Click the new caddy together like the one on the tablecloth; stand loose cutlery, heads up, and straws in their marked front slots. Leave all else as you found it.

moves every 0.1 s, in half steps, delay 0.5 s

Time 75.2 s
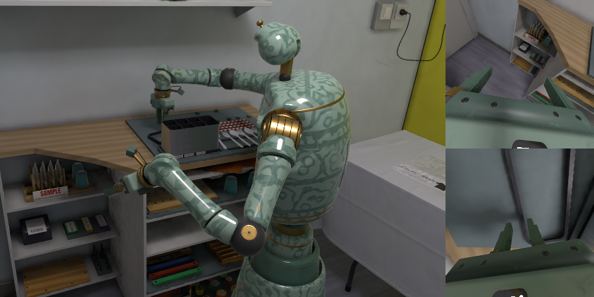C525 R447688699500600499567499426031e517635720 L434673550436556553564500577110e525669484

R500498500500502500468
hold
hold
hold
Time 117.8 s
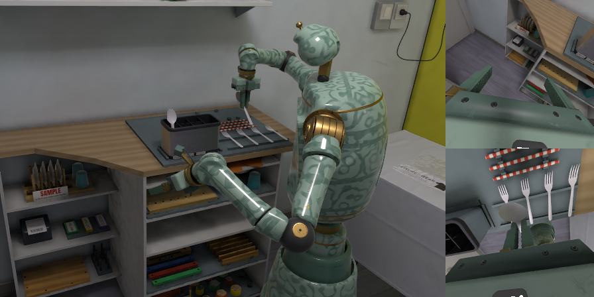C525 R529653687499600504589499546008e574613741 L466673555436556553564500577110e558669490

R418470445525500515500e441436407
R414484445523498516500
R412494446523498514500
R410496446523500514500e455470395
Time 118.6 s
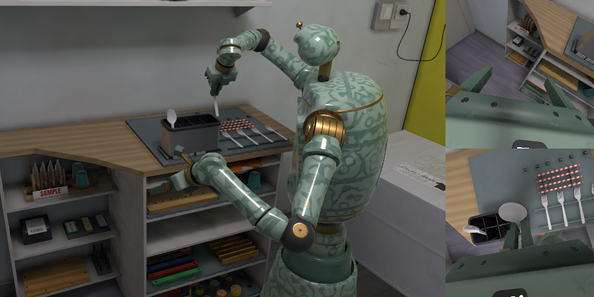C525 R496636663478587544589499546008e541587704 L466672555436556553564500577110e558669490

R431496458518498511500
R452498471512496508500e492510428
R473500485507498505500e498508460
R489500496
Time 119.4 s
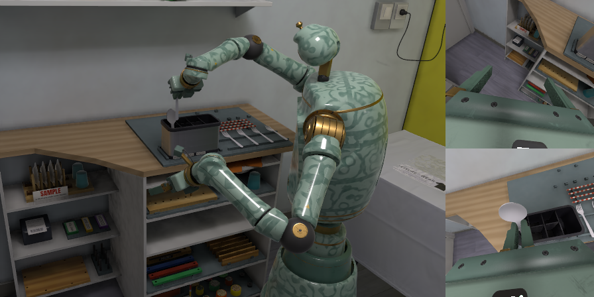C525 R465634644466567566589500546008e531587662 L466673555436556553564500577110e558669490

hold
hold
R502516500498500498500
R504534499498498498500
R504554501498498498500
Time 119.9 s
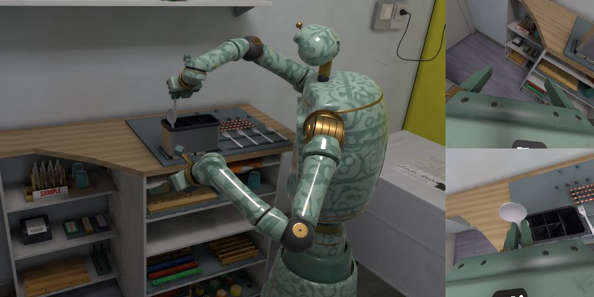C525 R464634644466567566589500546008e531587662 L466673555436556553564500577110e558669490

R504566501493498497500
R503568504491500496500
R501564504489500494500
R501562504486500492500
R499558504486500492500
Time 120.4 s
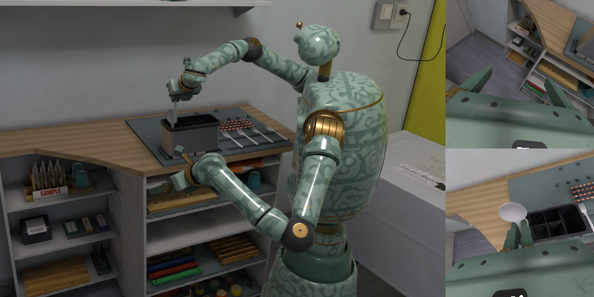C525 R465638644466568565588500547008e530589663 L466673555436556553564500577110e558669490

R499548504489500494500
R500536502491500496510e493530518
R500518500494500499507
hold
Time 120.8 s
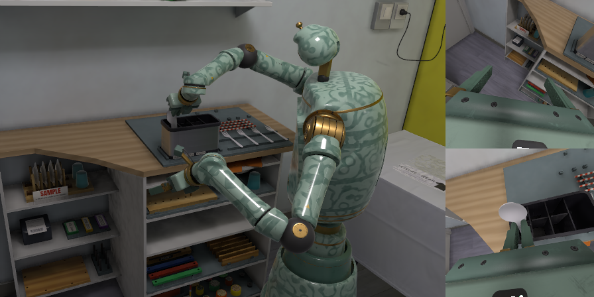C525 R465654644468574560588500547008e526599668 L466673555436556553564500577110e558669490

hold
R502496500
R506484491
R513470481
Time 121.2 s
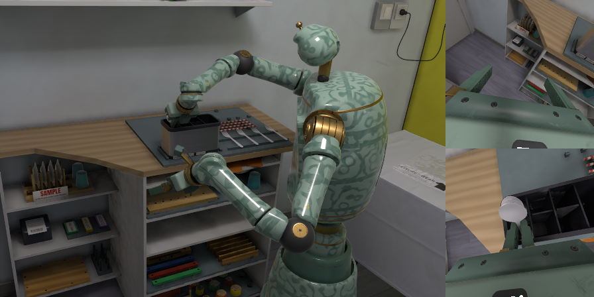C525 R465664645472579554588500547018e525605671 L466672555436556553564500577110e558669490

R522462477500500498500
R531462480495500497500
R542474498489500494500
R554490516482500489510
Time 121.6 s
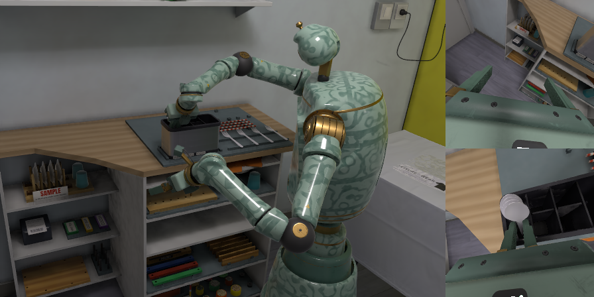C525 R465664645471580553588500547015e525604671 L466673555436556553564500577110e558669490

R569498531473500487500
R585500539468500484500e522514616
R592502541468500482500
R592502541468500480500
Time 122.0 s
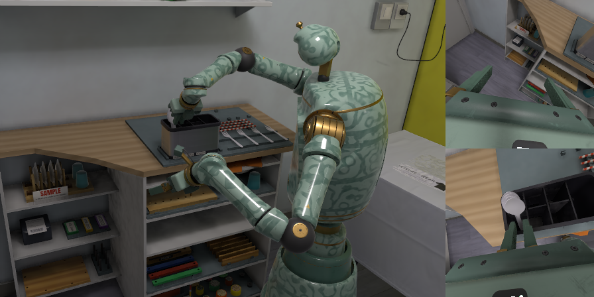C525 R470656640473581551588500547015e527598673 L466673555436556553564500577110e558669490

R592500541466500480500
R592500541466500480500
R592500541468500480500
R589500540468500480500
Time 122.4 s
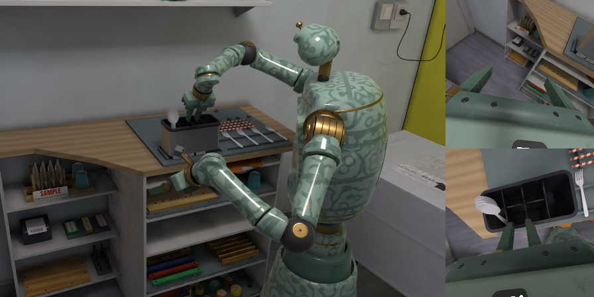C525 R486655647481592533588501548025e531600696 L466672555436556553564500577110e558669490

R575508541468500482500
R559520544468500482500
R540540549468500482500
R522554553470500481500
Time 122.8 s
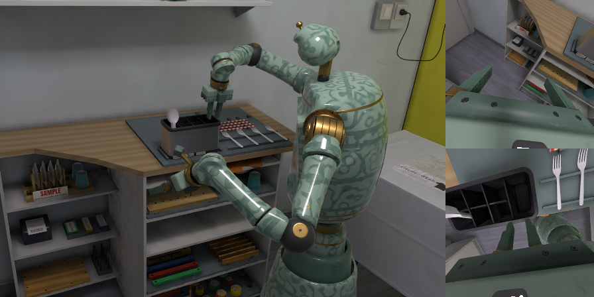C525 R506655656494599509588501548025e543607718 L466672555436556553564500577110e558669490

R513562555468500482500
R507566558468500482500
R507564556470500483500
R506558550473500485500
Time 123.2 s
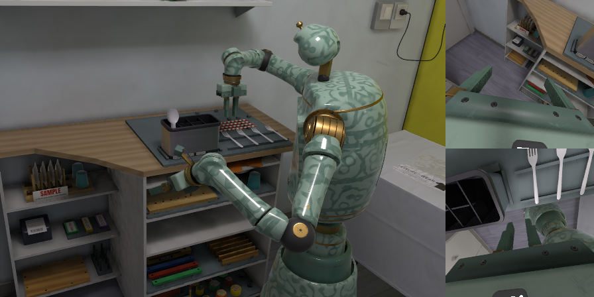C525 R521658665507599485588501548025e559618734 L466672555436556553564500577110e558669490

R503544538479500488500
R501528526486500492500
R503514514
R503504504
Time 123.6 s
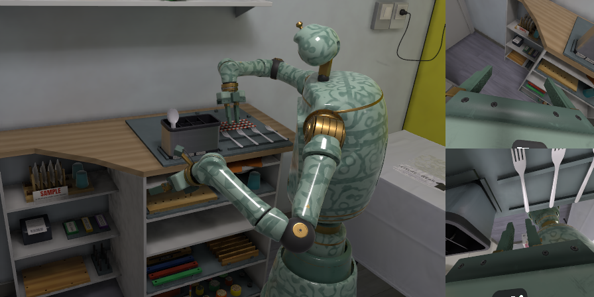C525 R523672678520590461588500548025e572627741 L466672555436556553564500577110e558669490

hold
R500498498500500500500
hold
hold
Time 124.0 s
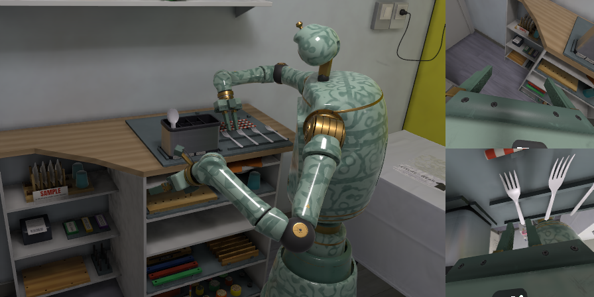C525 R524681685527582449588500547025e576630741 L466673555436556553564500577110e558669490

R502510498500502498500
R502524498
R502532498500500498500
R502534500500500498500
R500530500
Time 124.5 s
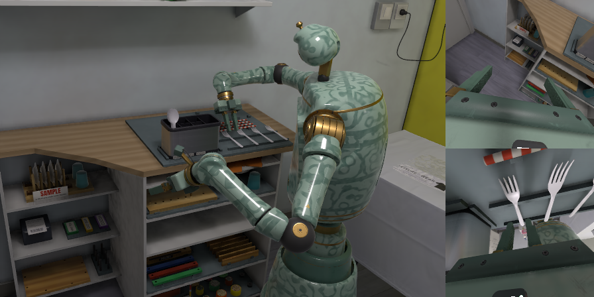C525 R524681685527582449588500547025e575630741 L466672555436556553564500577110e558669490

R500524500
R500512500
hold
hold
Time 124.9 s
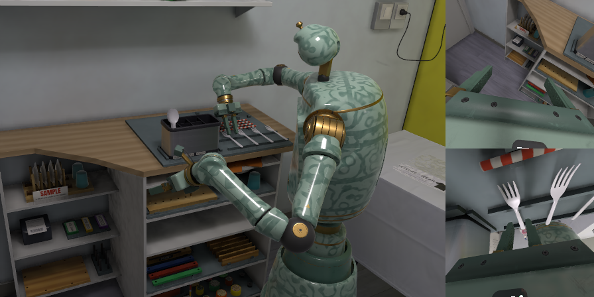C525 R524686685528581448588499547025e575632741 L466673555436556553564500577110e558669490

R502500500500500500482
hold
hold
hold
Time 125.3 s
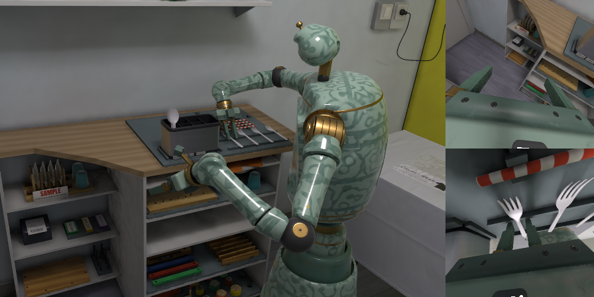C525 R524691685528581448588499547025e574634741 L466672555436556553564500577110e558669490

R500488500502500502500
R500472500507500505500
R499454496516500509500
R497438493525500514500
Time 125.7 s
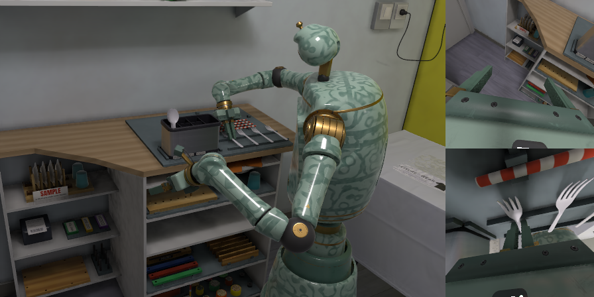C525 R524691685528581448588499547008e574634741 L466672555436556553564500577110e558669490

R491432487529500515500
R487432484532500516500
R482434483532500518500
R482434483532500518500
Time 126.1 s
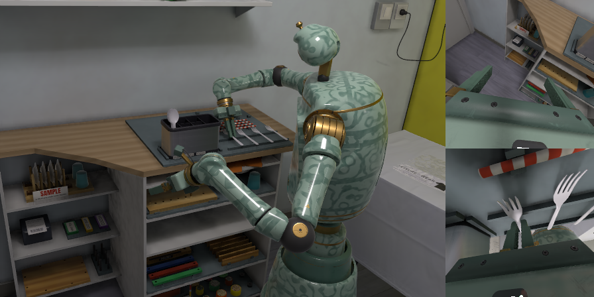C525 R524685684525585453588499547008e575631741 L466672555436556553564500577110e558669490

R484432483532500516500
R484432483532500516500
R482432483534500518500
R484432483534500518500
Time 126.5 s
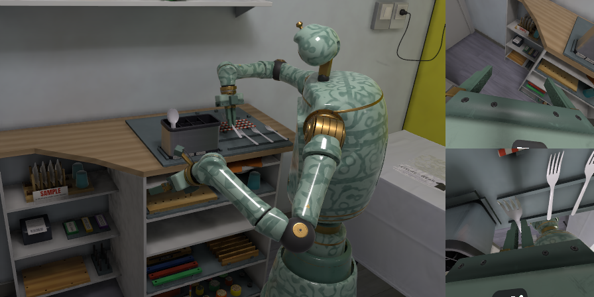C525 R521670681513596475588500547008e570624740 L466673555436556553564500577110e558669490

R484430483532500516500
R482430483532500516500
R475438478532500516500
R462450473532500516500
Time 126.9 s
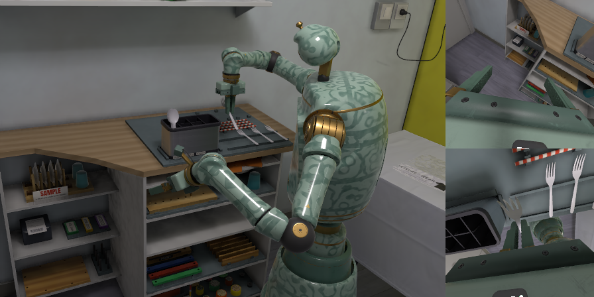C525 R517656678500600500589500547008e561613734 L466673555436556553564500577110e558669490

R446466464532500516500
R428480453530500517500
R416488445530500517500
R411492442530498517500e453462381
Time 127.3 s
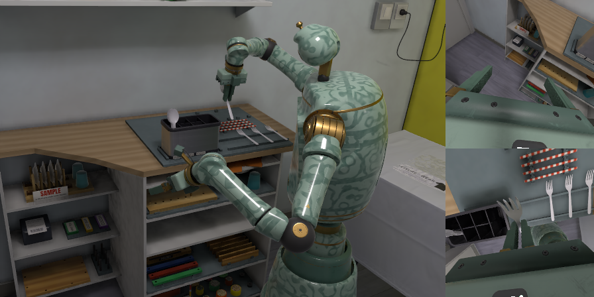C525 R512641674487596524589500547008e553597724 L466672555436556553564500577110e558669490

R414494443530498517500
R418494447528498517500
R430494454523498514500
R451496467516498511500
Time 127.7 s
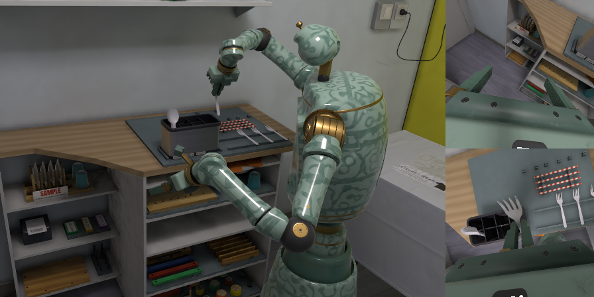C525 R497636664477586546589500546008e542586704 L466673555436556553564500577110e558669490

R472498481509498506500e495498454
R488500492e500496478
R498500498
hold
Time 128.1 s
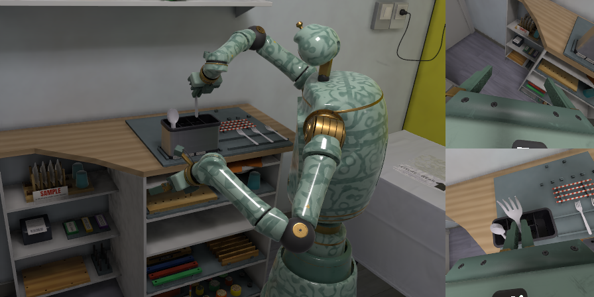C525 R480634652468571563589500546008e535582679 L466673555436556553564500577110e558669490

hold
hold
R502516502
R502536502
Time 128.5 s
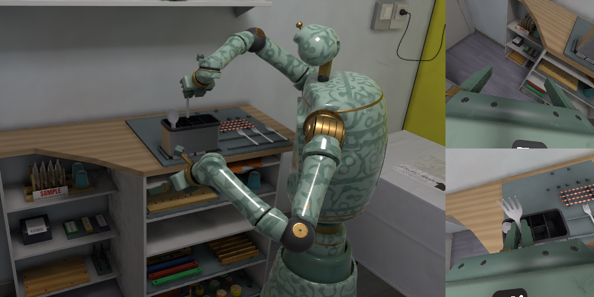C525 R476634650465567565588500547008e534581673 L466672555436556553564500577110e558669490

R503554504498500498500
R503566504496502499500
R503568504496500499500
R501566504493500497500
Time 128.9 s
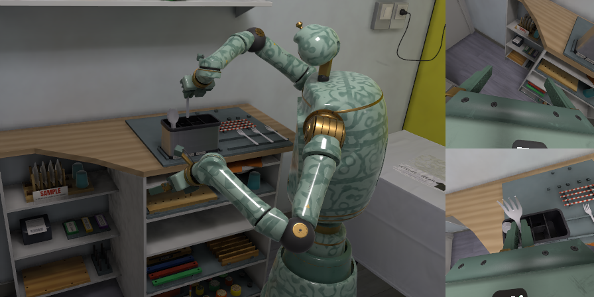C525 R476635650465567565588500547008e534582674 L466672555436556553564500577110e558669490

R501562504493500495500
R499558504493500495500e485544517
R498548502493500497500
R500536502496500499507
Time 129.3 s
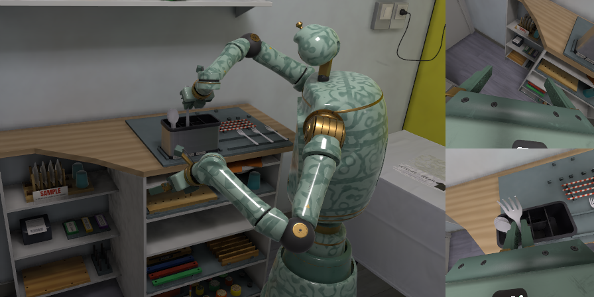C525 R476649651466569564588500547008e530589676 L466673555436556553564500577110e558669490

R502518502
hold
hold
R502496498
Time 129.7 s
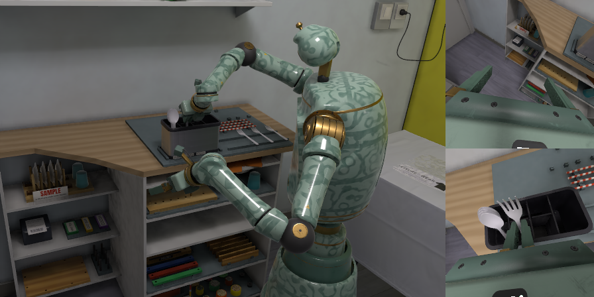C525 R476662651468573560589500546008e527599679 L466673555436556553564500577110e558670490

R506486489
R512474479498500500500
R520466476498500498500
R528464478495500497500
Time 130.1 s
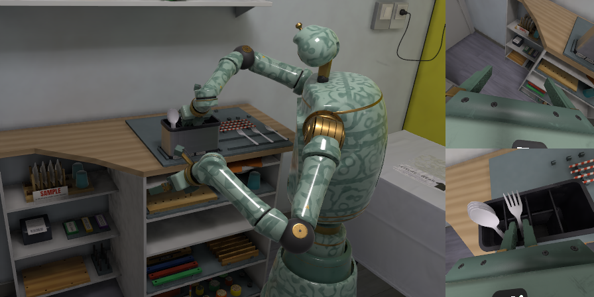C525 R476664652468574560589500547015e527600679 L466672555436556553564500577110e558670490

R537474493489500494500
R547486509484500491500
R558496525477500488500
R570498533471500485509e523514595
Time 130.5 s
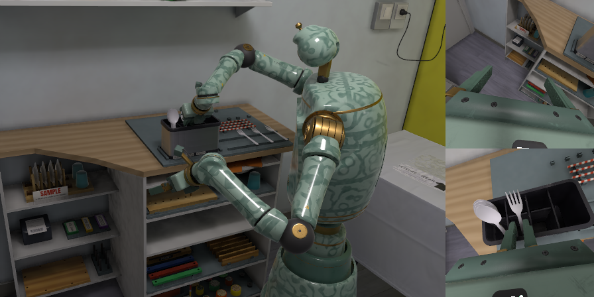C525 R478660648469574559588500547015e528597677 L466673555436556553564500577110e558670490

R576500536468500482500e531524606
R579500538468500482500e538530601
R579500538470500481500
R577500538470500481500
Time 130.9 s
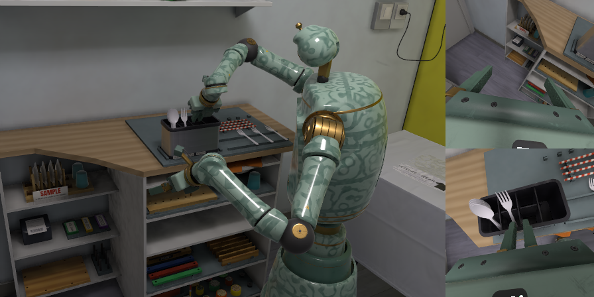C525 R488656649473583549588501547015e531594687 L466673555436556553564500577110e558670490

R576500536468502482500
R575504539468502482500
R565516542468500482500
R554528547468500482500
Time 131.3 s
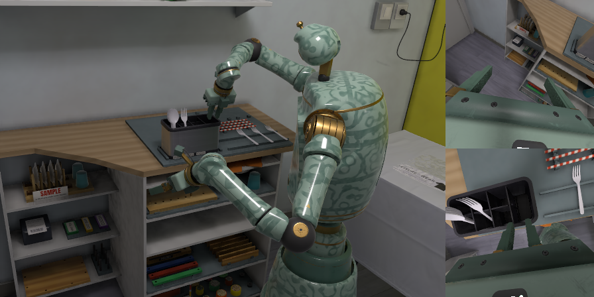C525 R505655657484595528588501547024e539599709 L466673555436556553564500577110e558669490

R544538551468500482500
R538546552470500481500
R537548552470500481500
R535546554468500484500
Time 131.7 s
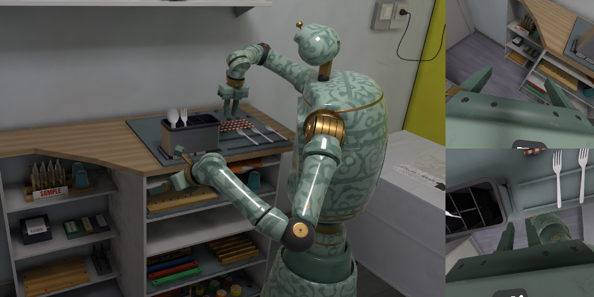C525 R520657665497600505588501547024e553609728 L466672555436556553564500577110e558669490

R535546554468500484500
R537546552470500483500
R534544550473498485500
R529538547475498486500
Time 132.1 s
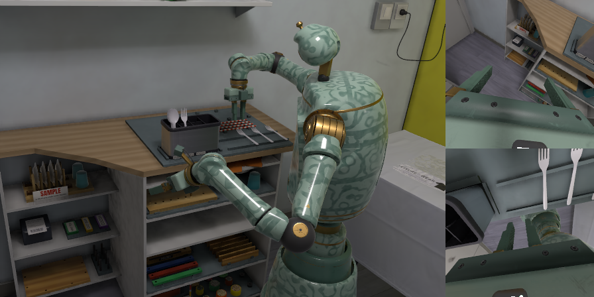C525 R528665675509598484588500547024e567617738 L466672555436556553564500577110e558669490

R523528534482500489500
R514518522488500492500
R506508511493500497500
R503502504498500498500
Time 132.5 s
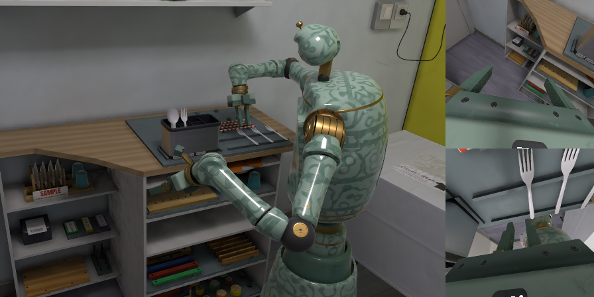C525 R537676688522588459588500547024e589625745 L466672555436556553564500577110e558669490

hold
hold
hold
R504510497500500498500
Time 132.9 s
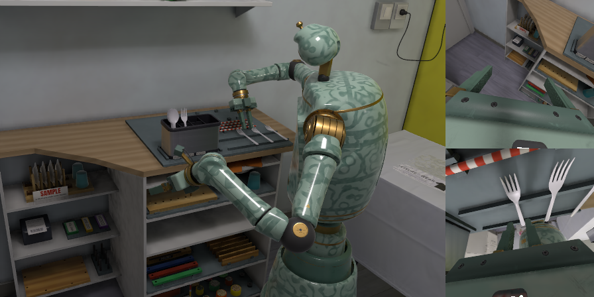C525 R540681694527582450588500547024e593626745 L466672555436556553564500577110e558669490

R504524497
R502532500498500498500
R502534500
R502530500
R502524500
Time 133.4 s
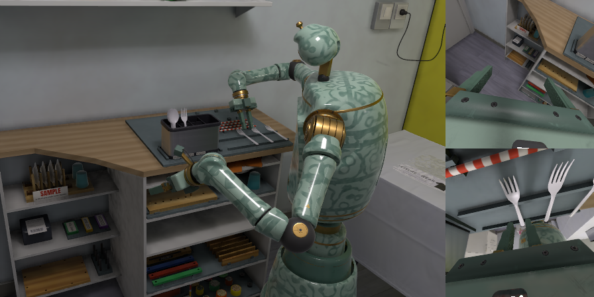C525 R540681694527582449588500547024e593626745 L466672555436556553564500577110e558669490

R500512500
hold
hold
R502500500500500500482
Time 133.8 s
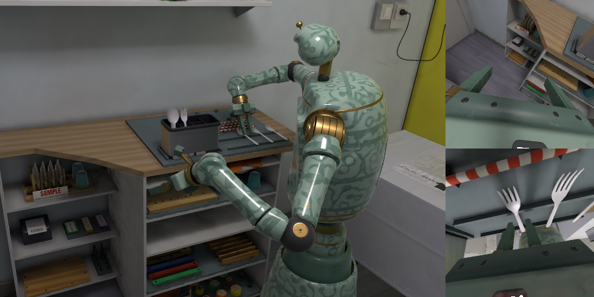C525 R541688694529581448588499547024e592628745 L466672555436556553564500577110e558669490

hold
hold
hold
R500496500502500500500
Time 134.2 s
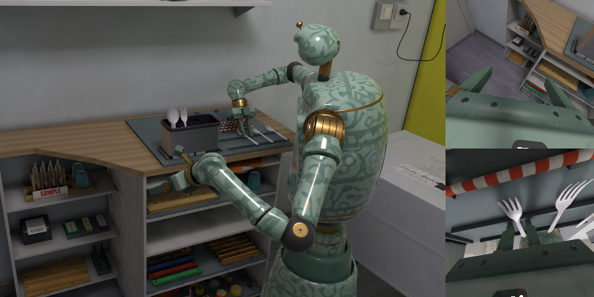C525 R541691694528581448588499547024e592628745 L466672555436556553564500577110e558669490

R500482498507500503500
R499464496511500506500
R493446493518500511500
R483436485525500514500
R471434477529500515500
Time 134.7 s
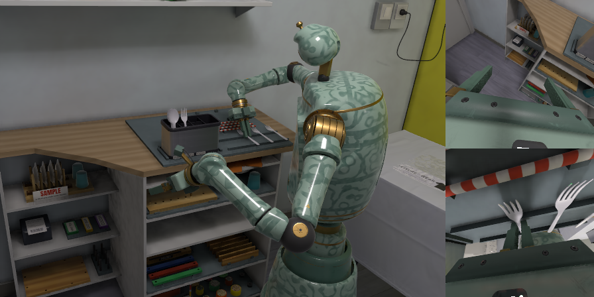C525 R541691694529581448588499547008e592628745 L466672555436556553564500577110e558669490

R462434473532500516500
R457434470532500518500
R457434470532500518500
R459432469532500518500e426456476
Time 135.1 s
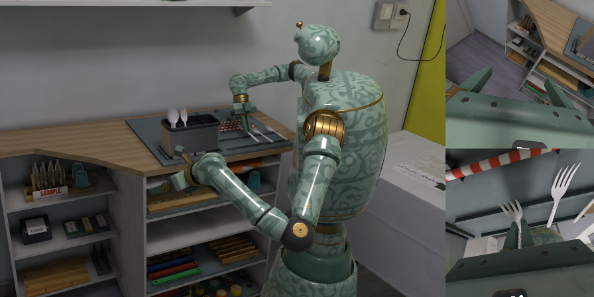C525 R540682692523588458588499547008e592625745 L466672555436556553564500577110e558669490

R459432469532500518500
R460432471532500516500
R458432471532500516500
R458430471532500518500
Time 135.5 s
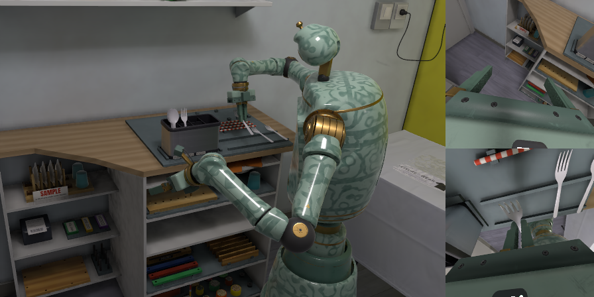C525 R531667686511597481588499547008e578621743 L466673555436556553564500577110e558669490

R457432470532500518500
R450442463532500518500
R439454457534500518500
R425470451532500518500
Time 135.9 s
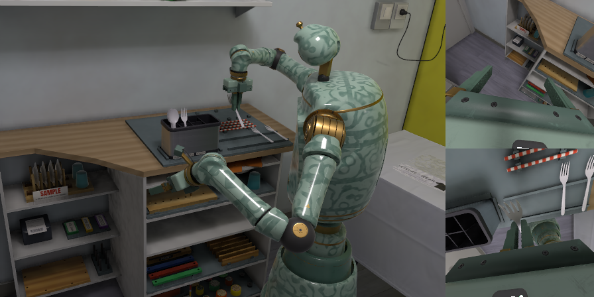C525 R522652680498600505588499547008e562608734 L466672555436556553564500577110e558669490

R416484447530500517500
R412492444530500517500
R412494444532500518500e456468380
R416494445530498517500
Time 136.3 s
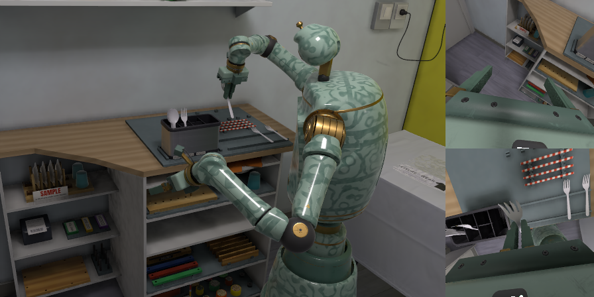C525 R513640674486595526588500547008e553596723 L466672555436556553564500577110e558669490

R423492450525498515500
R442496462519498513500
R461498475512498508500e493498442
R482500489507498503500e500494467
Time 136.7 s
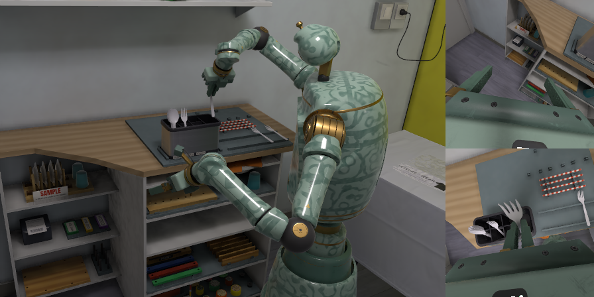C525 R492635661474582551589500546008e538583693 L466673555436556553564500577110e558669490

R495500497
hold
hold
hold
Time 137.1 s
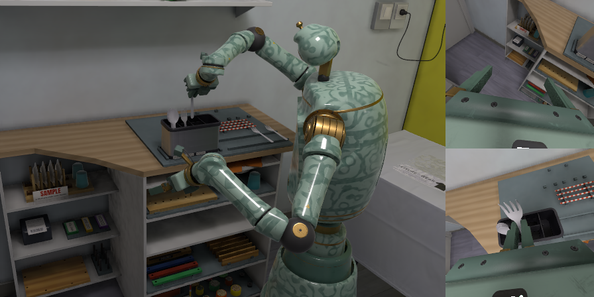C525 R478634651467569564589500546008e534582677 L466673555436556553564500577110e558669490

hold
R502516502498500500500
R503534504
R503554504496500499500
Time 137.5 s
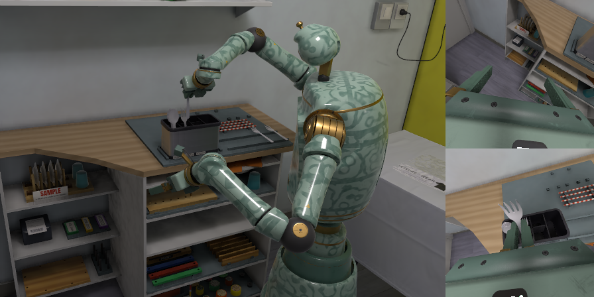C525 R476634650465567566588500547008e534581673 L466672555436556553564500577110e558669490

R503566504495500497500
R501568504493500497500
R501564504491500496500
R499560504491500496500
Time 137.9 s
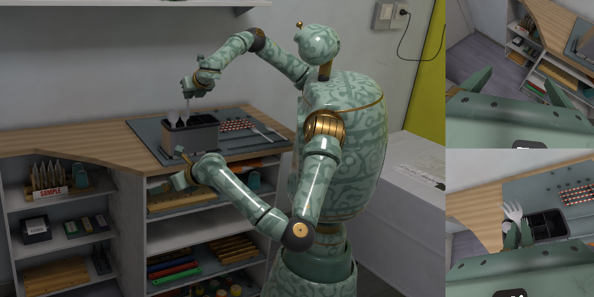C525 R476637650465567565588500547008e533583674 L466672555436556553564500577110e558669490

R499556504491500496500e485542519
R500548502493500495500e489540518
R500536502495500497507
R500518502
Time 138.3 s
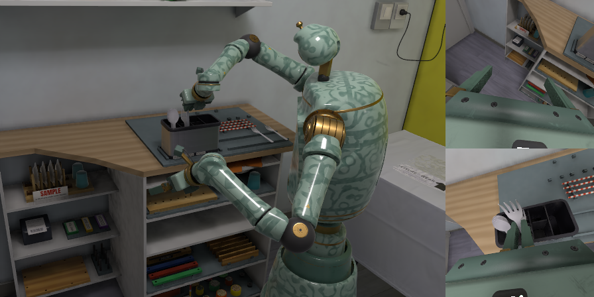C525 R476649651466570563588500547008e530590676 L466673555436556553564500577110e558669490

R502504500498498500500
R502500500
R502498498
R506486489
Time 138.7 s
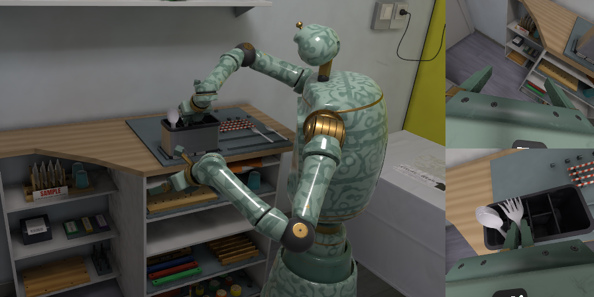C525 R476663651470575558589500546008e527600680 L466673555436556553564500577110e558669490

R514470479
R524462475498500498500
R533462481495500497500
R547476501487500494500
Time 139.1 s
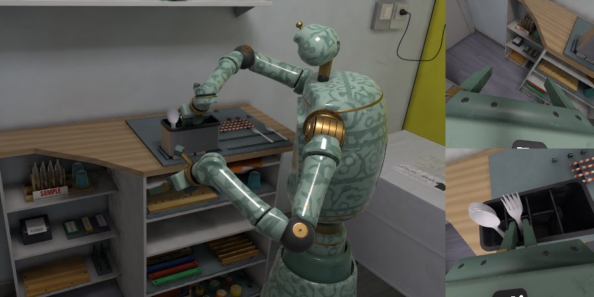C525 R476664652469576557588501547015e527600681 L466672555436556553564500577110e558669490

R561490521480502490509
R576496536473502485500
R590498544468500482500
R599498546468500480500e545530620
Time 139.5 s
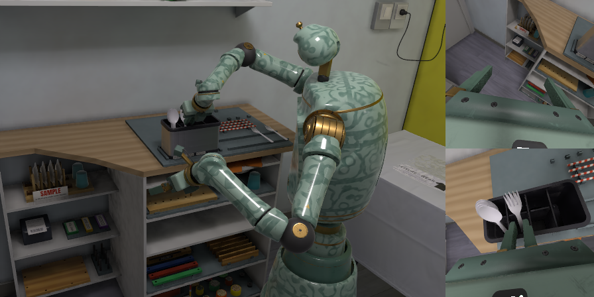C525 R480658647470577556588500547015e528595679 L466673555436556553564500577110e558669490

R599498548468500480500
R595502549466500480500
R593508551466500480500
R585520559466500480500
